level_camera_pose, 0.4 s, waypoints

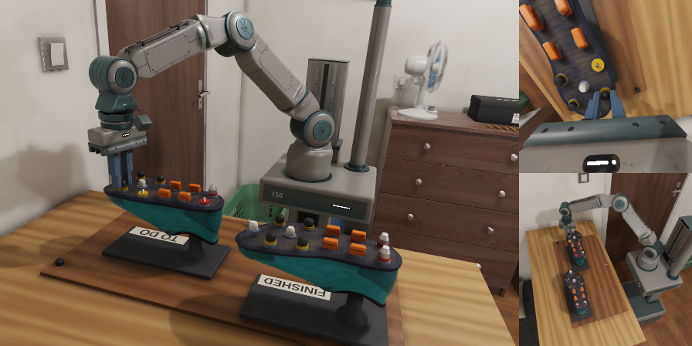R -281 321 750, 0 100 0, -53 1 -85, 17. Base. Camera 1334, 2 36 93, 100 -6 0
R430580438500600500447501415017 B500500500

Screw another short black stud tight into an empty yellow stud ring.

R430581437500600500400500497000
